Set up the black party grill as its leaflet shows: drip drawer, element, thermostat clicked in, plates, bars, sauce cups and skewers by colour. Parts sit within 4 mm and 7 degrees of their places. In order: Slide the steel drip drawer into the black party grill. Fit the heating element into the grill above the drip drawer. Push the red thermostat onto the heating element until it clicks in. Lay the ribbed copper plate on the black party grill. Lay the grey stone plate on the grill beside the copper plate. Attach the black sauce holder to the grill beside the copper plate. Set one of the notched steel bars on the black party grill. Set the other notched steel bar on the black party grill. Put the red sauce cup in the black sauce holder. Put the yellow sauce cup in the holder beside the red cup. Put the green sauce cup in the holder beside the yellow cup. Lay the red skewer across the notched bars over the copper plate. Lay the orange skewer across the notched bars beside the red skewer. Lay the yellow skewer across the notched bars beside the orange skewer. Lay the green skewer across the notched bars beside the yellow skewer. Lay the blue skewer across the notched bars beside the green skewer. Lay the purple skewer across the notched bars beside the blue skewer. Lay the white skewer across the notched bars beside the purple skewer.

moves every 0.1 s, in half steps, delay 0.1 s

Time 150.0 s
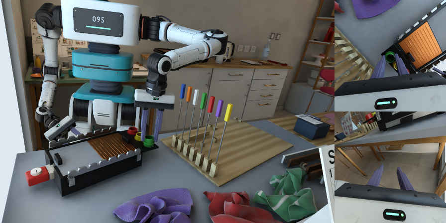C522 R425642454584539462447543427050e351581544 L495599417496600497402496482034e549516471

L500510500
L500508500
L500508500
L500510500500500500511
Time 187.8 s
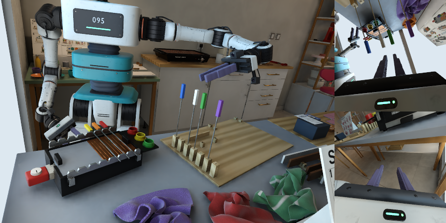C522 R425642454584539462447543427050e351581545 L538542428416530454544486411022e566514529

L538554506507476523500
L519564495507480520500
L499548486504486514500
L486530480503492506500
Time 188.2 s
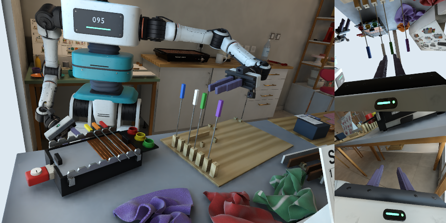C522 R425642454584539462446543427050e351581545 L545552429420519443558498418022e565514530

L487514487
hold
hold
hold
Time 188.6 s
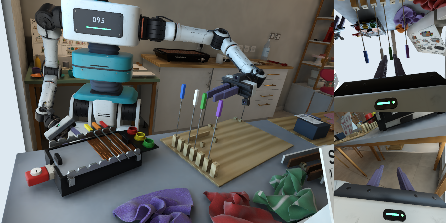C522 R425642454584539462447543427050e351581545 L543556426422518440561500421022e565514529

L490502489
L480504479
L473506475
L474506478
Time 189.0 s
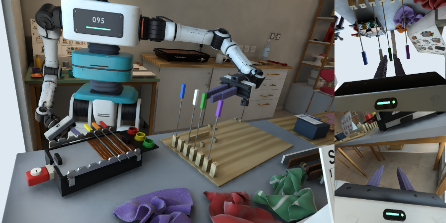C522 R425642454584539462447543427050e351581545 L540556423422518440561500420022e566514527

L478504482
L480504486
L488502493
hold
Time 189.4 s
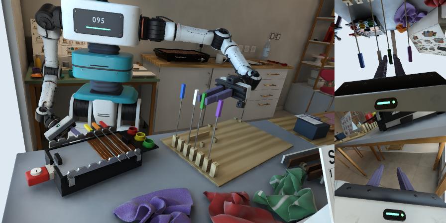C522 R425642454584539462447543427050e351581545 L535557420422518440561500420022e566514525

hold
L500500500500500500478
hold
hold
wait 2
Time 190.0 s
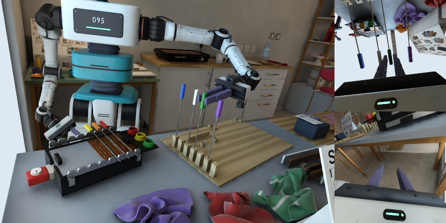C522 R425642454584539462447543427050e351581545 L535557419422518440561500421012e566514524

hold
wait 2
L500478500
L500454500
L500442500
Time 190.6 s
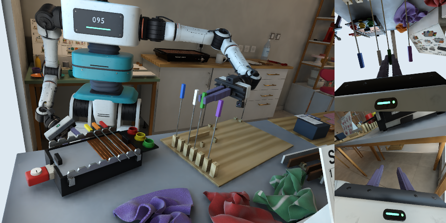C522 R425642454584539462447543427050e351581545 L535554419422518440561500421011e566514527

L500438500
L496436500498502499500
L488438497499504495500
L465446496498508485500
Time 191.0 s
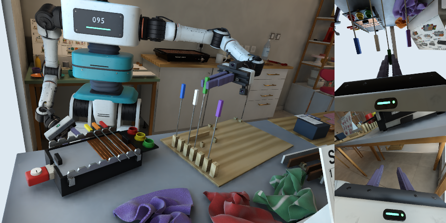C522 R425642454584539462447543427050e351581545 L534540419422519441560499420011e565513530

L444458492496514475500
L432474493495518469500
L430486493496518467500
L430496496496518467500
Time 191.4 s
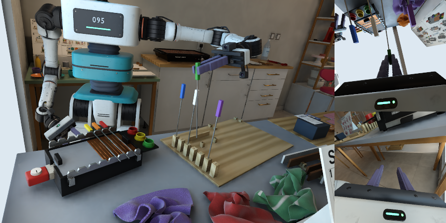C522 R425642454584539462447543427050e351581545 L522533418421533449549486414011e566512526

L428504499496518467500
L428514504498518468500
L427520506498518468500
L428528508497518470500
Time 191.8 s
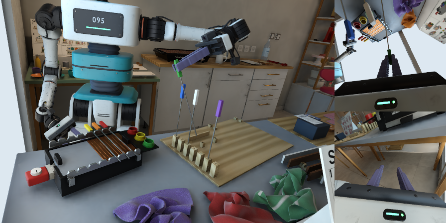C522 R425642454584539462447543427050e351581545 L506534418425552459532474409011e566511518

L427534513495520469500
L428542516498520468500
Re498500499 L428548516498520468500e492484447
L429550514497520470500e487478439
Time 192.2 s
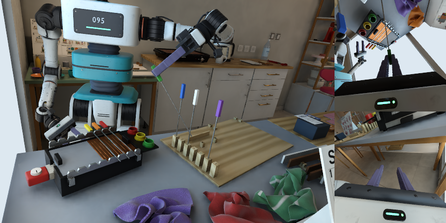C522 R425642454584539462446543427050e351581545 L490543421435569468511466406011e565509508

L432550513497522470500
L434554514499522469500
L436554511499520469500
L437552509498520471500
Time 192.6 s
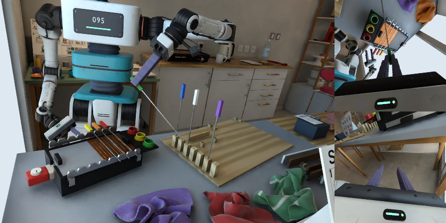C522 R425642454584539462446543427050e351581545 L474554424448582477487465407011e560505491

L438552507498522471500
L441550505499522469500
L442550503499522469500
L441550502498522471500e419476413
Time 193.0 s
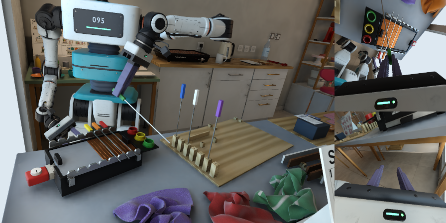C522 R425642454584539462446543427050e351581545 L463565425463591483466470411011e552502476

L441550502498522471500e410480417
L443548501498522471500
L444550500498522471500
L444552500498522471500
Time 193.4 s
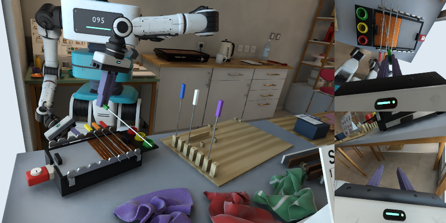C522 R425642454584539462446543427050e351581545 L448577425485598487443481420011e526498453

L444552497497522470500
L446556496498522471500
L451558497498520476500
L464552497499514483500
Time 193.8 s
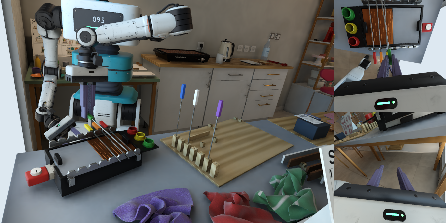C522 R425642454584539462446543427050e351581545 L436590424505599488428495431011e501502444

L479540499497508489500
L491522499
hold
hold
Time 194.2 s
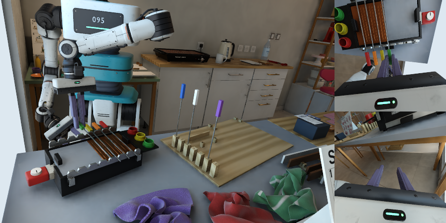C522 R425642454584539462446543427050e351581545 L432597424512598486424500435011e494505443

hold
hold
L500504500501502498500
L502508501
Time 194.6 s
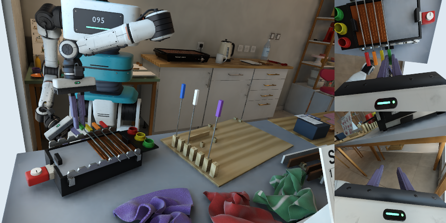C522 R425642454584539462447543427050e351581545 L432597424512598486424500435011e494505443

L501512503
L499512502
L500510500
L500510500
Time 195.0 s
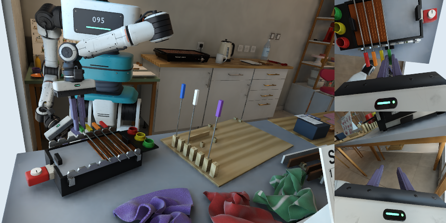C522 R425642454584539462447543427050e351581545 L432600424512598486424500435011e493506442

L500510500
L500510500500500500510
L500506500500500500508
hold
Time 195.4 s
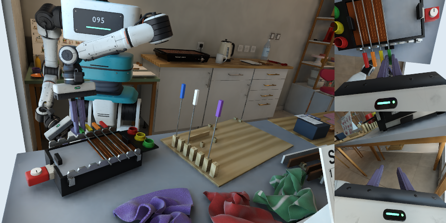C522 R425642454584539462447543427050e351581545 L432602424512598486424500435011e493507442

hold
hold
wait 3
L501478498
L504456498501498503500
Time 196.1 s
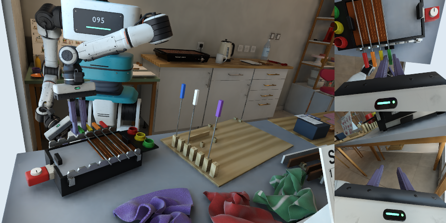C522 R425642454584539462447543427050e351581545 L432601424512598487424501435019e493507442

L520444493501492510500
L538440490503488518500e577466515
L553444485505484524500
L560448482504480528500
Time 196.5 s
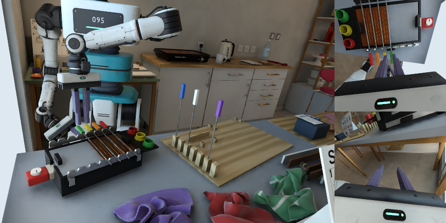C522 R425642454584539462447543427050e351581545 L436590423505599488427495431019e503501444

L564454482506478529500
L565456485506478529500
L565458485506480529500
L566460486506480529503
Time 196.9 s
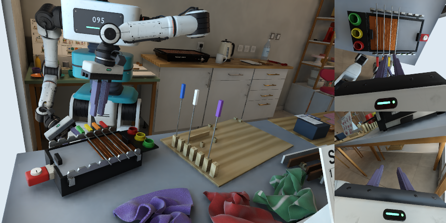C522 R425642454584539462447543427050e351581545 L452578419482598491444482419019e534501458

L567462489505478526500
L567462489505478526500
L569462490506478529500
L572462492506478529500
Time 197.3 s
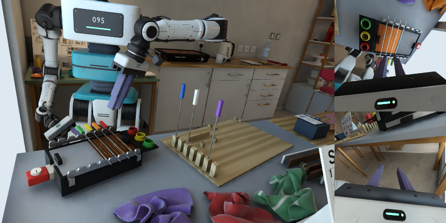C522 R425642454584539462447543427050e351581545 L467569416463592490463475411022e551505474

L575460495505478526500
L575460498505478526500
L577462504504478528500
L579462507504478528500
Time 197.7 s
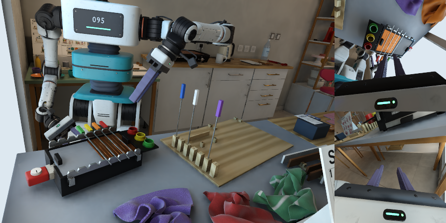C522 R425642454584539462447543427050e351581545 L484560415445582485485473405022e561508492

L583462509505478526500
L583464517505476526500
L585464522504476528500
L586466528504476528500
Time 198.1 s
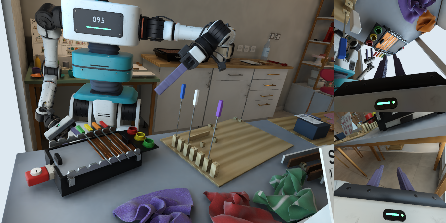C522 R425642454584539462447543427050e351581545 L502552419432570476508475404022e565511510

L585470537504476525500
L582474542504476525500
L575482549506476525500e496510581
Re498504503 L567490556506474525500e490516584
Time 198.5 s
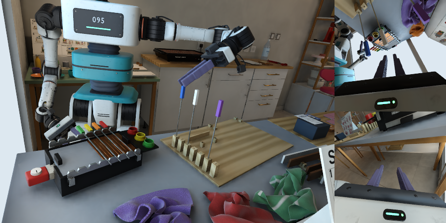C522 R425642454584539462447543427050e351582545 L521545427425556464531481407022e566512528

L553500564506474522500e481514595
L535512570507474520500e474510599
L510528566509474519500e467510595
L491540555509476517500
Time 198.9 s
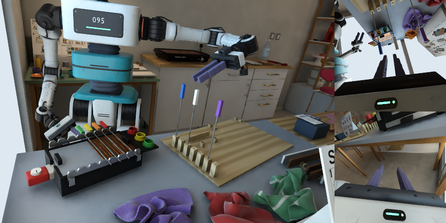C522 R425642454584539462447543427050e351582545 L531546440425546452550491414022e562514544

L478536529506484510500
L474528505504494505500
L481514496
hold
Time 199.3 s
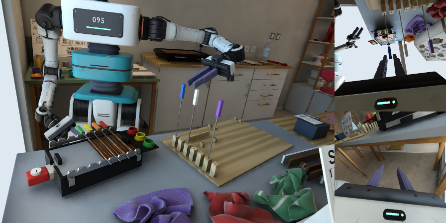C522 R425642454584539462447543427050e351581545 L527553447428542445561500421022e557515556

hold
hold
L491506492501500498500
L480512483
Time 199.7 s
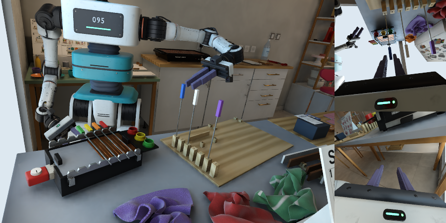C522 R425642454584539462447543427050e351581545 L526554446428542445561500420022e557515555

L476514479
L477514480
L479512485
L484510488
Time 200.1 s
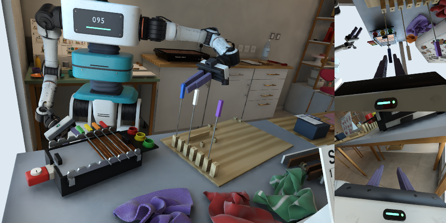C522 R425642454584539462446543427050e351581545 L521557442428543445560500420022e559515552

L491506492
hold
hold
L499500502500500500478
hold
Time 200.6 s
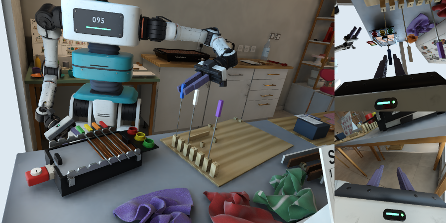C522 R425642454584539462447543427050e351581545 L519558441428543445561500420022e559514551

L500500500
hold
hold
hold
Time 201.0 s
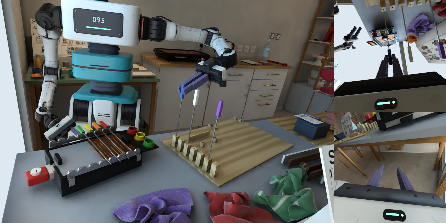C522 R425642454584539462447543427050e351581545 L519558441428543445561500420011e559514551

hold
hold
L500478500
L500454500e497504505
L500444500
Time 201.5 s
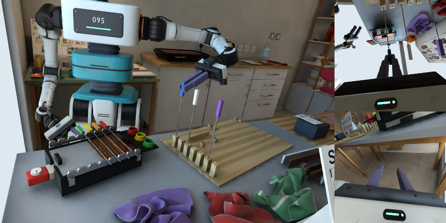C522 R425642454584539462447543427050e351581545 L519555441428543445560500420011e559514551

L500440500
L496440500499500497500
L486442496499504495500
L465452493498510487500
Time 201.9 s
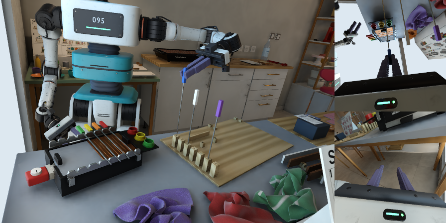C522 R425642454584539462447543427050e351581545 L518540441429545446560498420011e559513552

L444466488497516477500
L434478486496520472500e521494449
L429486486497520470500e521498438
L429492486497520470500e519496428
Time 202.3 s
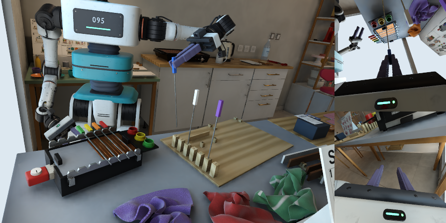C522 R425642454584539462446543427050e351581545 L504534438432558455546486413011e563511541

L429498486497520470500
L429504486494520471500
L429508486494520471500
L430518484497520470500
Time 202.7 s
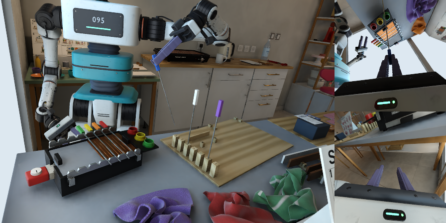C522 R425642454584539462446543427050e351581545 L490535435440570461530475408011e566510526

L431530483497520470500
L435542485497522470500
L439552485497522470500
L443558487497520470500
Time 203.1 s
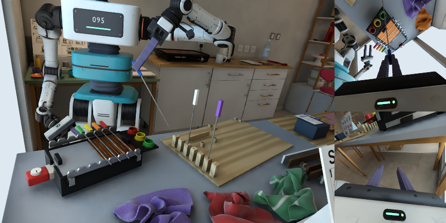C522 R425642454584539462446543427050e351581545 L474544431454583469505468405011e562509495

L446558489497520470500
L449554488497520470500e446492403
L449552488497520470500e438486408
L449552488495522469500e429488412
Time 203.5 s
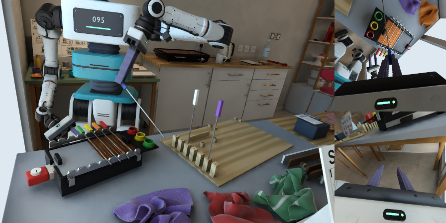C522 R425642454584539462446543427050e351581545 L462557428470592474482468407011e551508473

L450550487495522469500e424498416
L450548487497520470500e419500422
L451550489497520470500e413500430
L452550488497522470500e404498439
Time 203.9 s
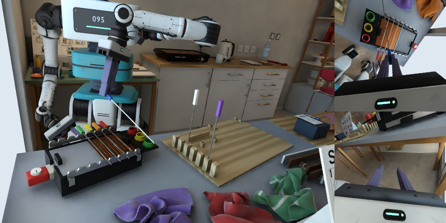C522 R425642454584539462446543427050e351581544 L451568425489596475460472413011e532507456

L452548488497522470500
L452548488496520472500
L450550487496520472500
L450552487497522470500
